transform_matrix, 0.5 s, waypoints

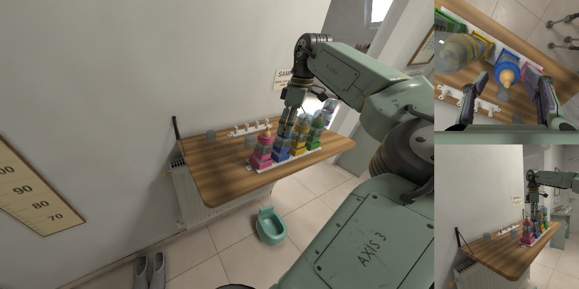R 778 -84 151, 0 1 -100, -95 31 0, 72. Base. Camera 240 25 406, 79 24 -57, 29 -96 0
matrix: -0.313 -0.950 -0.001 0.778 -0.950 0.313 0.010 -0.084 -0.009 0.004 -1.000 0.151; gripper: 0.072
base: 0.000 0.000 0.000

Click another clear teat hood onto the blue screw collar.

matrix: -0.317 -0.948 0.000 0.795 -0.948 0.317 0.008 -0.055 -0.007 0.003 -1.000 0.166; gripper: 0.075
